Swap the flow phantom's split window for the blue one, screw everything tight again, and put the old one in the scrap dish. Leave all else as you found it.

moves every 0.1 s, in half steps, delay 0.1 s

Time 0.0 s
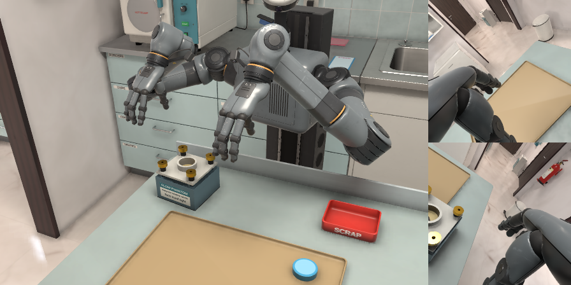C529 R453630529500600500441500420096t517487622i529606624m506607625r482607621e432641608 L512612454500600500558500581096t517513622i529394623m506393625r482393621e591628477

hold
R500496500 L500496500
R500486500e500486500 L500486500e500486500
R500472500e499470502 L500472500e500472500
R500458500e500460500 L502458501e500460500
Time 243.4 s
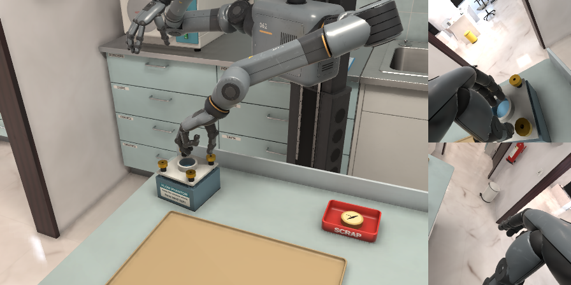C529 R448597587500600500422500438096t517487622i529606623m506607625r482607621e459599677 L487642497502600500598498483040t517481623i526425624m506425624r487459565e592559493

L482502497499442502500e484496502
L477504497497432501500e475512497
L471502497497416501500e456516498
L465502495497404501500e431510505
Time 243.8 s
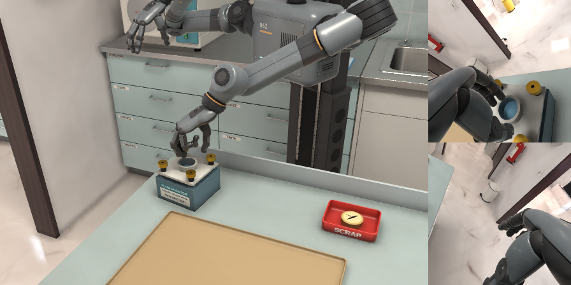C529 R448596586500600500422500438096t517487622i529606623m506607625r482607621e459600677 L483642497502600500596498529040t517482623i526425624m506425624r487460566e588557494

L460502493497394501500e405506516
L458502492498390499500e387504530
L460502493498388499500e380508543
L460502493496388499500e378522553
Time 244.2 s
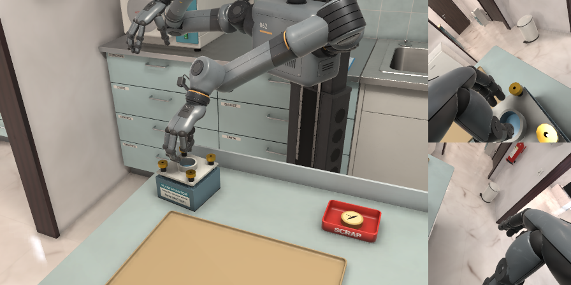C529 R448596586500600500422500438096t517487622i529606623m506607625r482607621e459599677 L475642495501600501549499587040t517482623i526425624m506425624r487460566e569559497

L460502493496388499500e381536562
L464502494499394497500e391544569
L469502496499406497500
L471502497498418499500
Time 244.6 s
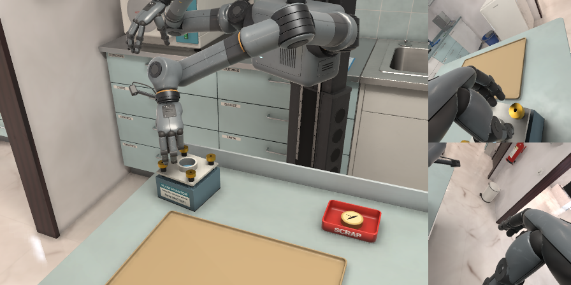C529 R448597587500600500422500438096t517487622i529606623m506607625r482607621e459599677 L466642493500600500470500595040t517482623i526425624m506425624r487460566e545566510

L481504499500444500500
L493502502500476500500
L500500500500494500500
hold
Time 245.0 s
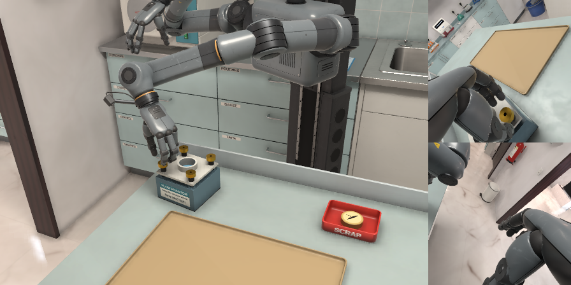C529 R447597587500600500422500438096t517487622i529606623m506607625r482607621e459599677 L462643492501600500433500575040t517482623i526425624m506425624r487460566e533575520

hold
L500502500
L502510501
L502520501t500498500i500502500m500502500
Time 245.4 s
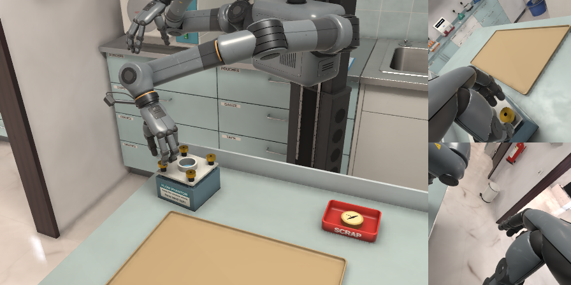C529 R448596586500600500422500438096t517487622i529606623m506607625r482607621e459599677 L462643492500600500433500574040t517482623i526425624m506425624r487460566e533575520

L502522501t500496500i500501500
L502518501t501489499i500504500m500505499r500500498
L500510500500502500500t500496500m500504500r500500501
L500504500500504500500t500493500i499508500m500508500r500500501
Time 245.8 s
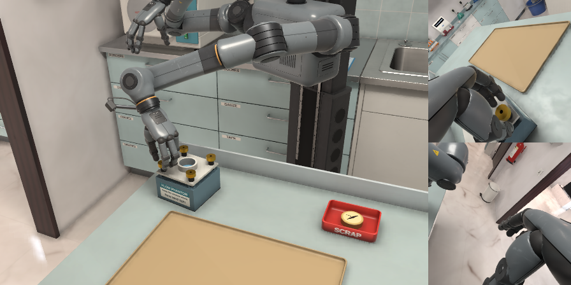C529 R448596586500600500422500438096t517487622i529606623m506607625r482607621e459599677 L462648492500600500433500574031t517475623i526428624m506428624r487460565e533578520

L502500501500504500500t499499501i499509501m500509501
L502500501500510500500t500498500i500504500m500504500
L500500500500534500500t500497500i500505500m500499500e519474480
L499500502500560500500t500496500i500500499
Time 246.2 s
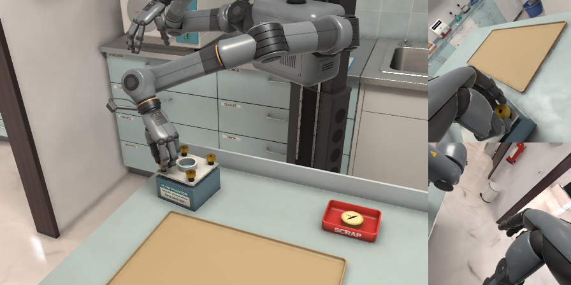C529 R448596586500600500422500438096t517487622i529606623m506607625r482607621e459600677 L462648492501600500439500579022t517473623i525434625m506435625r487460567e535575518

L501498503502570501500t500499500i500502500m500502500
L504498501502572501500t500491497i500506498m500507498r500500498
L504500500502574501500t501482494i499512497m500512496r500500497e552464461
L504500501502574501500t502476491i499514495m500512495
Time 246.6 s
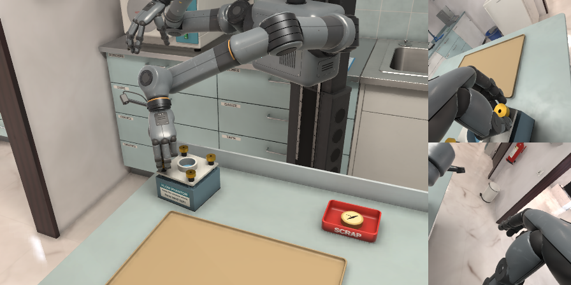C529 R447597587500600500422500438096t517487622i529606623m506607625r482607621e459600677 L462648493501600500480500598020t517471624i525434625m506434625r487460567e543569510

L504498501502572501500i499513496r500500497
L504498501502572501500t502476492i499514496m500511496r500500497
L504498500502574501500e556488468
L504498500502574501500r500500497
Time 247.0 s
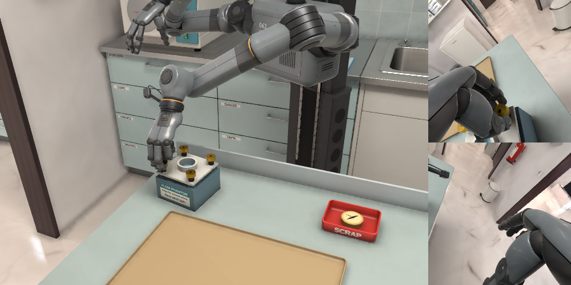C529 R447597586500600500422500438096t517487622i529606623m506607625r482607621e459600677 L462648493501600500535500594018t518470623i525436625m506436624r487460563e554564503

L504498500502574501500i499514495m500512495
L503498499502572501500t501478492r500500497e547498480
L503498499502572501500t501479492m500512495r500499497
L503498497502572501500
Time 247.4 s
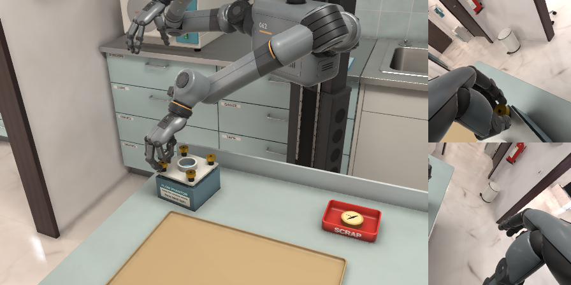C529 R447597586500600500422500438096t517487622i529606623m506607625r482607621e459600677 L463648493501600500579499561017t518469623i525436625m506436624r487460560e565563497

L503498497502568501500e516488498
L503498497502562501500i499513496r500499499
L501498496502558501500
L501498496502556501500t502477492r500499499e505536487
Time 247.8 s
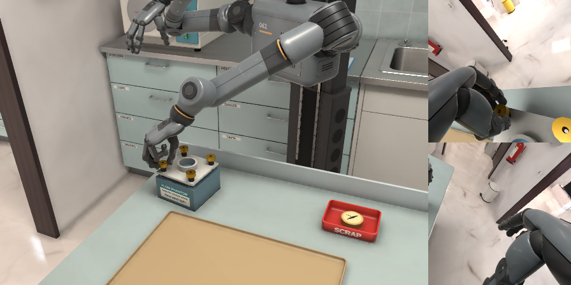C529 R447597586500600500422500438096t517487622i529606623m506607625r482607621e459599677 L463648493501600500599499515017t517469623i525436624m506436624r487459557e568562497

L501498498502554501500e509566478
L500496496500560500500e504580480
L500496496500568500500
L500496496502574501500
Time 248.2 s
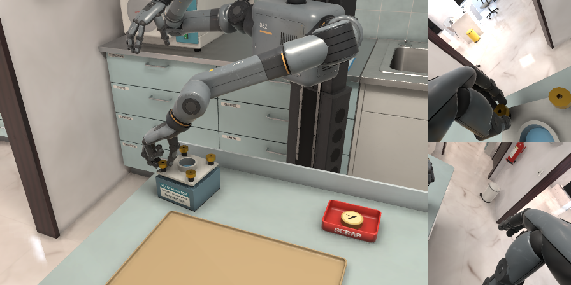C529 R448596586500600500422500438096t517487622i529606623m506607625r482607621e459599677 L463648492501600500596499473017t518470623i525436625m506436624r486458556e570573493

L497496497502574501500t500479492
L497496497500574500500
L497496497500572500500
L499496497500550500500t498479493m500510496
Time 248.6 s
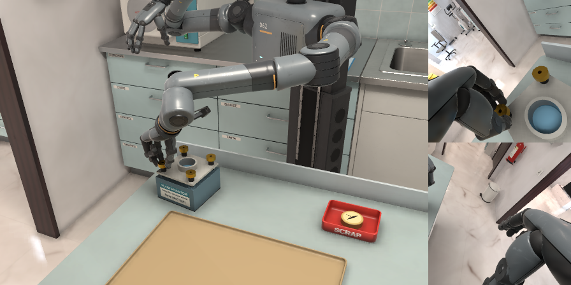C529 R448596586500600500422500438096t517487622i529606623m506607625r482607621e459599677 L463648492501600500568499427018t519470623i525435625m506437624r486458556e560585496

L498496499500522500500m500509496
Lt499480493m500508497e489492506
L504498501500498500500t499480493m500507497
hold
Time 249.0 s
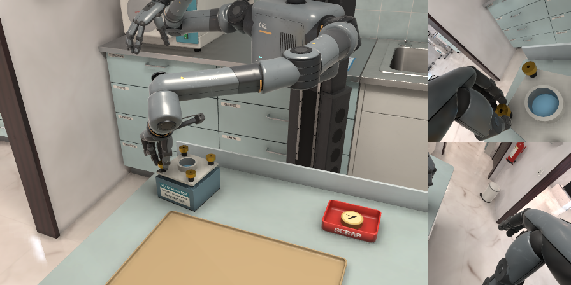C529 R447597586500600500422500438096t517487622i529606623m506607625r482607621e459600677 L463648492500600500550500413017t518470623i525435625m506438624r486458556e553588500

L502498501
hold
hold
L502498501499500502500t500487496i499509497m500505498
L502498501499498502500t500497499i500502499m500501499
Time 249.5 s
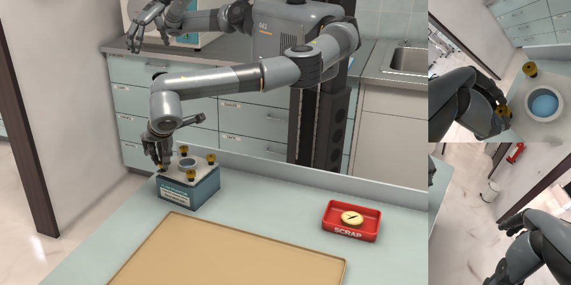C529 R447597586500600500422500438096t517487622i529606623m506607625r482607621e459600677 L463648492500600500551500414017t517470623i525435625m506438624r486458556e553587500

L502498501500500500500t500501500i500499500m500499500
L502496501t500501500i500499500m500499500
L504480500500496500500t500502500i500499500m500498500
L505464498498482499500t500502500i500498500m500498500
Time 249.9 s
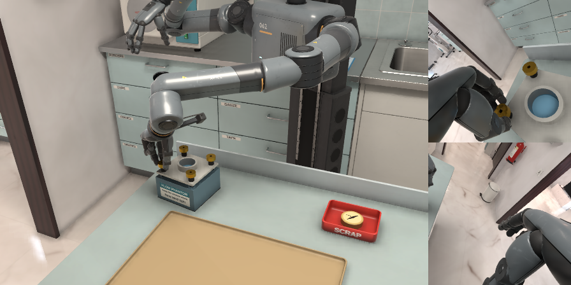C529 R447597586500600500422500438096t517487622i529606623m506607625r482607621e459600677 L463648492500600500551500414021t517472623i525433625m506436624r486458556e554587500

L514466493498448499500t500507500i501494500m500493500r500501502
L522480489500418500500t500509500i501492500m500490500r500501505
L526492489500408500500r500500506
L523498490500410500500r500501505
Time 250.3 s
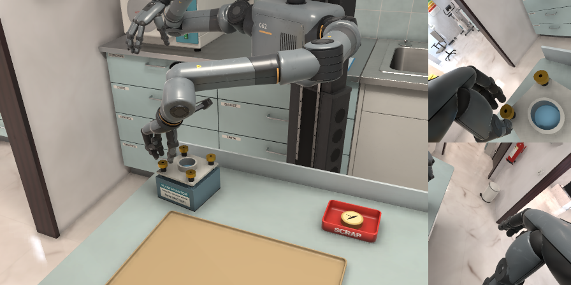C529 R447597587500600500422500438096t517487622i529606623m506607625r482607621e459600677 L466642490501600499578499438032t517477623i526428625m506429625r487458558e567581493

L518500492499418502500r500501505e553436497
L516500493499426502500r500501504e533440504
L513500494502430501500e521456506
L516502493502430501500r500500502e513474505
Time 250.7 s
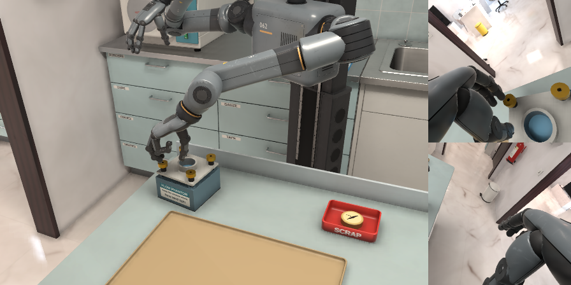C529 R448596587500600500422500438096t517487622i529606623m506607625r482607621e459599677 L470641488501600499600499495040t517481623i526424625m506425624r487460565e579568492

L516502491499426502500e508490501
L514502491499422502500
L515500489500414500500
L518500488500404500500e465500508
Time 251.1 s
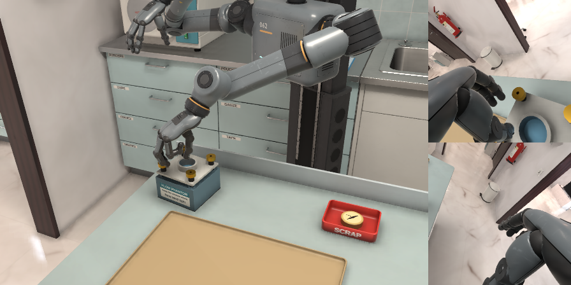C529 R448596586500600500422500438096t517487622i529606623m506607625r482607621e460599677 L473642486500600500588500548040t517481623i526424625m506425624r487460567e581565492

L519500486498398499500e450496512
L519502486498396499500e438502516
L519500486499396497500e432504520
L520500487501396498500e430506524
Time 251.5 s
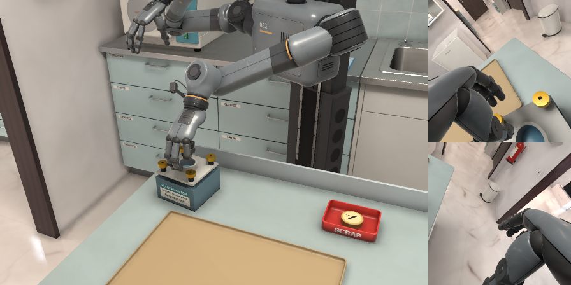C529 R448596587500600500422500438096t517487622i529606623m506607625r482607621e459599677 L477642483499600500533500595040t517481623i526424625m506425624r487459567e572565494

L519500486501396498500e431512527
L519502486499400497500e435516528
L513500494499436497500e458514518
L504500500501476498500
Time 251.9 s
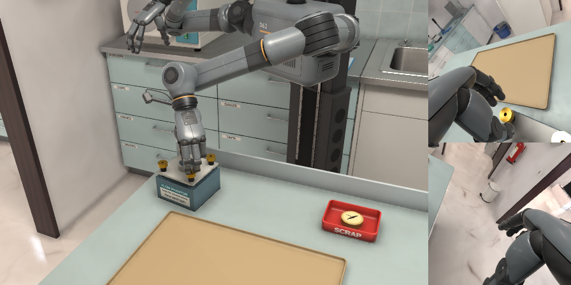C529 R448597587500600500422500438096t517487622i529606623m506607625r482607621e459599677 L482642480499600499453500588040t517481623i526424625m506425624r487459567e557568500

hold
hold
L502512501
L500526500t499498500i500503499m500502500
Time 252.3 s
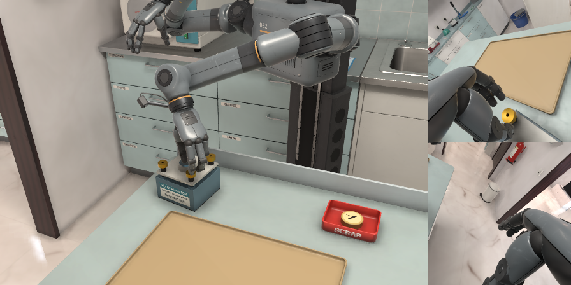C529 R448596586500600500422500438096t517487622i529606623m506607625r482607621e460599677 L482642480499600500449500586040t517481623i526424625m506425624r487459567e557569500

L500530500t500495499i500504499m500503499r500500499
L500524500t500499500i500503500m500502500r500501500
L502512501500502500500t500494500i499507500m500506500
L502504501t500491501i499510501m500511501
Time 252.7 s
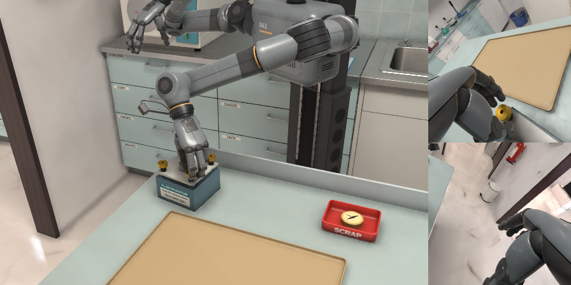C529 R448597586500600500422500438096t517487622i529606623m506607625r482607621e459599677 L482647480500600500449500586035t517478623i526428624m506427624r487460566e556571500

L500500500500504500500t500490501i500505500
L500500500500510500500t500497500i499505500m500505500r500499500
L501500503500534500500t500498499i500504499m500502499
L502500501500560500500t501489497i499509498m500506497r500499498e544482481
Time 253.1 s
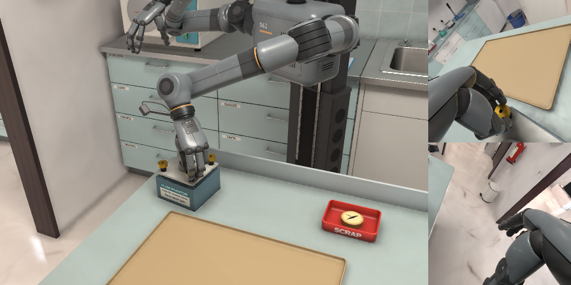C529 R448596587500600500422500438096t517487622i529606623m506607625r482607621e459599677 L482648480500600500453500588021t517472624i525434625m506435625r487460567e557571499

L501500503502572501500t501483494i499511496m500508496r500500497
L501498503502574501500t501482495i499512497m500508497
L501498503500574500500t501481494i499513496m500508497r500500497e564486480
L501498503499574502500t502479493i499515495m500509496r500500497
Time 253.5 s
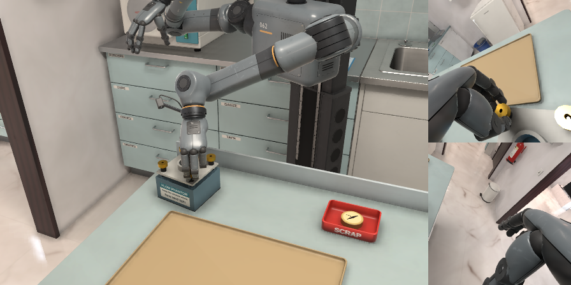C529 R448596586500600500422500438096t517487622i529606623m506607625r482607621e459599677 L483648480500600500500500600018t517470623i525435625m506437624r487460564e568568495

L501498503501574503500t502478492m500509496
L501498503502576501500i499515495r500500497e563496488
L501498503502576501500
L501498503502574501500
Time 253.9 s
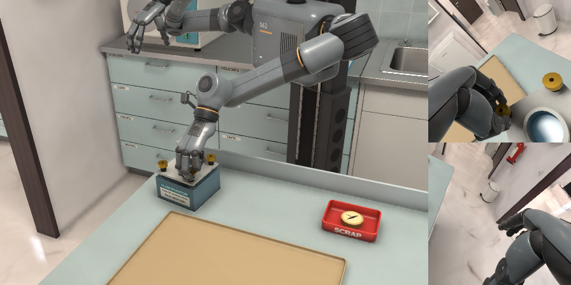C529 R448597586500600500422500438096t517487622i529606623m506607625r482607621e460599677 L483648480500600499553500585017t517470623i525435625m506438624r487460561e581567492

L501498503502574501500i499516495r500499497e537492500
L501498503502574501500
L501498503502568501500
L503498503502562501500t499480493i499518494r500499499e493472508
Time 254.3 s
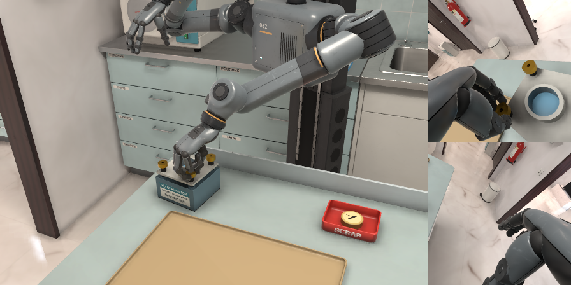C529 R448597586500600500422500438096t517487622i529606623m506607625r482607621e459600677 L483648479500600499590500544016t519469623i525434625m506439624r487459558e589566491

L501498503500552500500
L500498504500534500500t496481493r500499499
L500498506500522500500
L502498501500500500500
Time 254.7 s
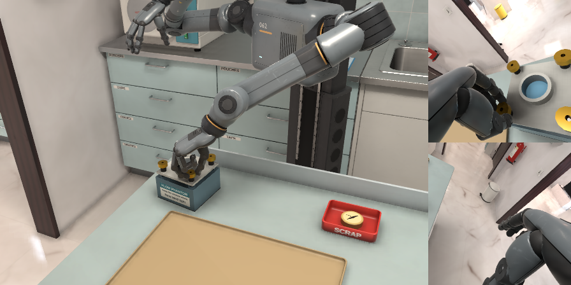C529 R447597586500600500422500438096t517487622i529606623m506607625r482607621e460599677 L483648479500600499600500509015t521468623i525434625m506440623r486458557e588562492

hold
hold
Lt495481493m500506497
hold
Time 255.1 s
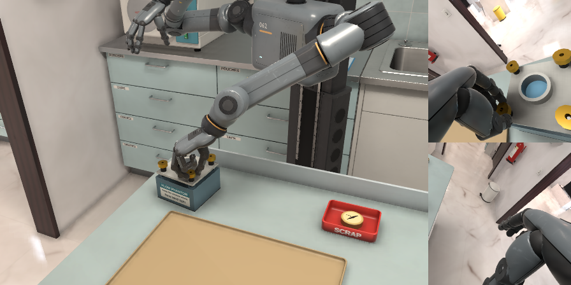C529 R447597587500600500422500438096t517487622i529606623m506607625r482607621e460599677 L483648479500600499600501509015t521468623i525434625m506439623r486457556e588562492

Lt496483494i499517495m500506498
L501498503500498500500t498492498i499508498m500503499
L501498503503498499500t501500500i500499500m500501500
Lt501501500m500499500
Lt500502500i500499500m500498500
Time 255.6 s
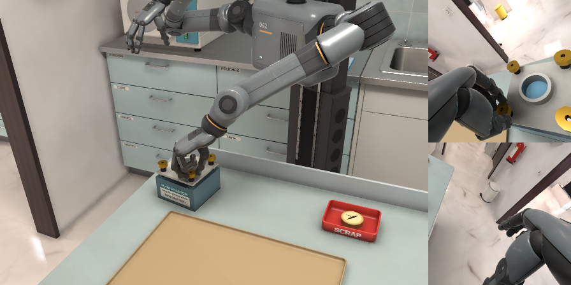C529 R448597586500600500422500438096t517487622i529606623m506607625r482607621e460599677 L483648479500600500599500511018t521470623i525432626m506439624r486457556e588562492

L500486504t499502500i500499500m500497500
L500466506500496500500t499504500i500497500m500496500
L498464516500480500500t498510501i501492499m500488500r500502504
L495480528501460498500t498509500i501494499r500501505e506496500
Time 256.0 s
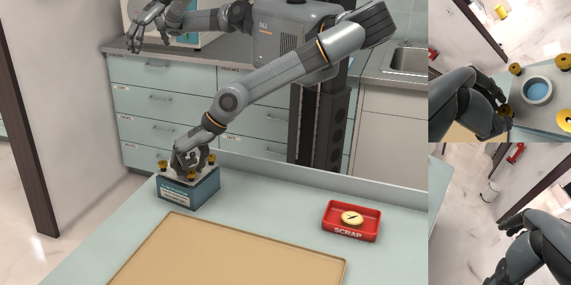C529 R448597586500600500422500438096t517487622i529606623m506607625r482607621e459599677 L483645479500600500599500512023t520472623i526430626m506435624r486457556e589561493

L493492534499450497500t497507500r500500507
L490494535498444499500r500501506
L488498547499428502500i500501500r500501505
L485500559499412502500e434502508
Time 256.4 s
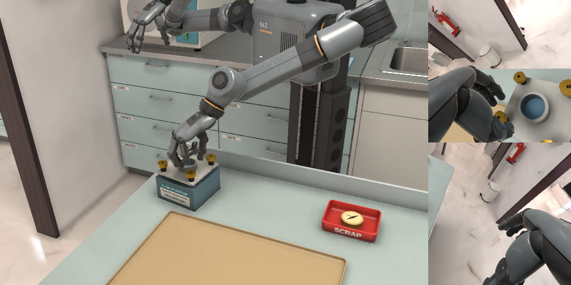C529 R448596586500600500422500438096t517487622i529606623m506607625r482607621e460599677 L482642486501600500589499545040t518481623i526424625m506424624r487459563e588561493

L482502566500402500500r500500502e403492522
L482502568498398499500e383490535
L482502566499398497500e379500544
L483502564499400497500e385510551
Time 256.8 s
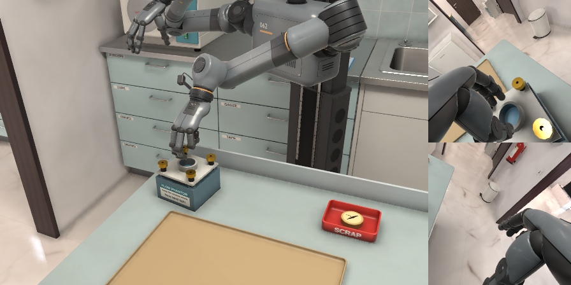C529 R448596587500600500422500438096t517487622i529606623m506607625r482607621e459599677 L479642499499600500539500592040t517481623i526425625m506424624r487460566e570560497

L488502558499414497500e402514551
L492502546501432498500e428512545
L495502528501458498500e458510529
L498500510501484498500
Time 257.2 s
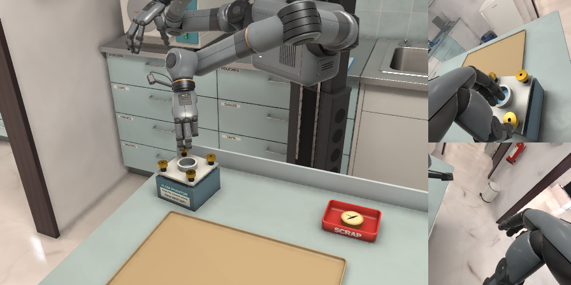C529 R447597587500600500422500438096t517487622i529606623m506607625r482607621e460599677 L475642511499600500477500597040t517481623i526425625m506424624r487459567e550562507

hold
hold
L500514500
L499526502t500498500i500502500m500502500
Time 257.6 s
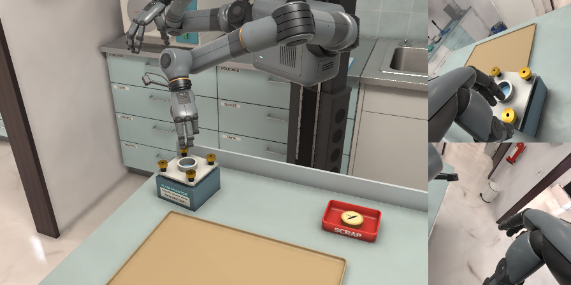C529 R448596586500600500422500438096t517487622i529606623m506607625r482607621e459599677 L475642512500600500470500595040t517481623i526425625m506424624r487459567e547564508

L499528502t500497500m500501500
L500522500t500490499i500505499m500505499r500500498
L500514500500502500500t500497500i500504500m500504500r500501500
L500504500500504500500t500493500i499509500m500509500
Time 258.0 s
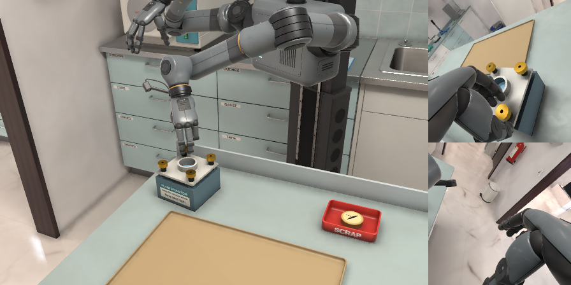C529 R448597586500600500422500438096t517487622i529606623m506607625r482607621e460599677 L475648512500600500470500595032t517476623i526428624m506427624r487459566e546566508

L500498500500504500500t500500501i500500501m500500501r500500501
L502498501500510500500t501489498i500505499m500504499r500499498
L502500501500534500500t500499501i500504500m500503501r500499500
L502500501502560501500t500498500m500505500
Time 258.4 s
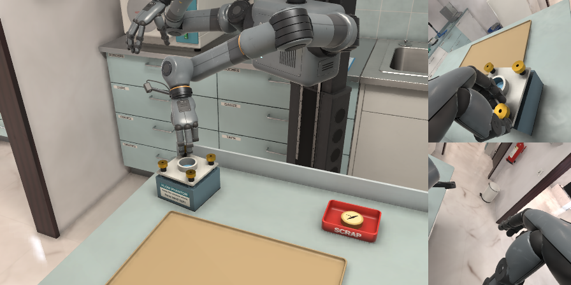C529 R448597587500600500422500438096t517487622i529606623m506607625r482607621e460599677 L475648513500600500474500597025t517472623i525432625m506431624r487460566e547566508

L503500499502572501500t499503500i500499500m500499500e550480471
L504500501501574503500t500491497i500503498m500503498r500500499
L504500501499574502500t501481494i499508497m500507497r500500497
L502500501500574500500t502475492i499512497m500510496e559490472
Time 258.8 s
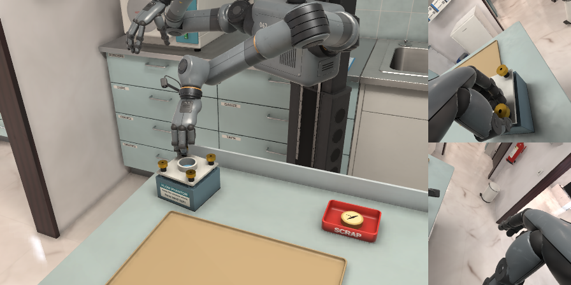C529 R448596586500600500422500438096t517487622i529606623m506607625r482607621e460599677 L475648513500600500523500597022t517472623i525434624m506434624r487459566e556563502

L503500499502574501500t502478493i499512497r500500497
L503498499502574501500t503478492i499513496m500509496r500500497
L501500498502574501500i499514496m500510496e557498482
L501500498502574501500r500500497
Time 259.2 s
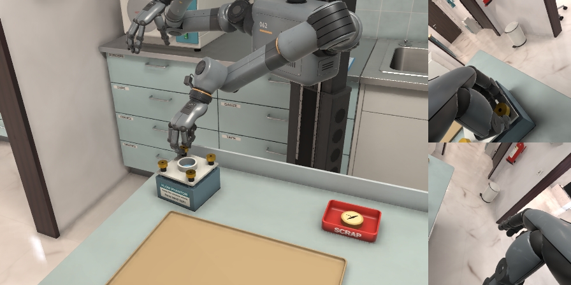C529 R448596586500600500422500438096t517487622i529606623m506607625r482607621e460599677 L476648513501600500576500565017t517468623i525434625m506435623r487459562e572562495

L501498498502574501500m500509497
L501500498502574501500r500499497e527486498
L502500501502570501500
L502500501502568501500
